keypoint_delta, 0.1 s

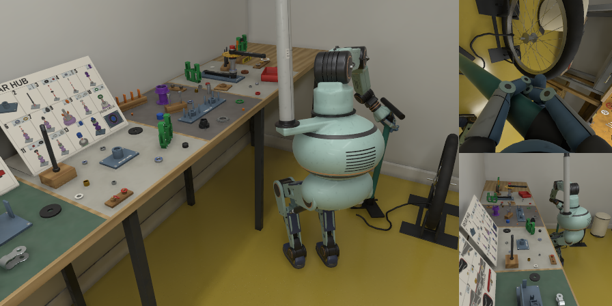R 847 900 1741, 65 64 -41, 26 -70 -67, 13, tips 0 0 140, -20 -17 128, 16 -1 134. Base. Camera 1428, -2 50 87, 100 4 0

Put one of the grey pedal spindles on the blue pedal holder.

R501494500484532528507480475t500519485i486497483m520481473 B519485500
